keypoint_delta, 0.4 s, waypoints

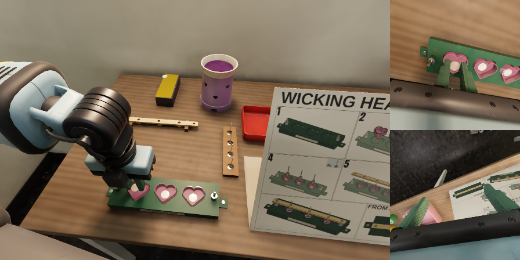R 437 143 -30, 0 100 0, -96 0 27, 110. L -135 401 197, 0 100 1, 100 0 -10, 19. Base. Head 16 48. Camera 452, 0 74 67, 100 0 0

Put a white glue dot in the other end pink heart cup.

R500500500 L501505499496501501505501500 B500500500
